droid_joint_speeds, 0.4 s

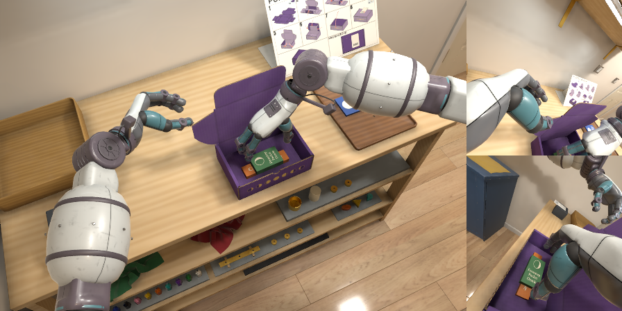R joints 79 24 -70 81 88 -64 -45, 727 68 904, 1 1 -100, -2 100 1, 103, tips 21 -4 153, 30 120 155, 6 119 155. L joints 62 54 -43 85 107 -41 23, 818 263 1050, -1 -86 -50, -100 0 2, 40, tips 21 -28 153, 30 -88 155, 6 -88 155. Torso joints 514. Base. Camera 187 352 1808, 51 -17 -84, -39 -92 -5

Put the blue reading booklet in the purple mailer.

[0.00, 0.41, 0.13, 0.20, 0.20, -0.15, -0.18, 0.05, 0.000, -0.011, -0.001, 0.000, 0.010, -0.001, 0.000, 0.010, -0.001, 0.00, 0.00, 0.00, -0.01, 0.00, 0.00, -0.01, 0.67, 0.000, 0.000, 0.000, 0.000, 0.000, 0.000, 0.000, 0.000, 0.000, -0.001, 0.000, 0.000, 0.000]
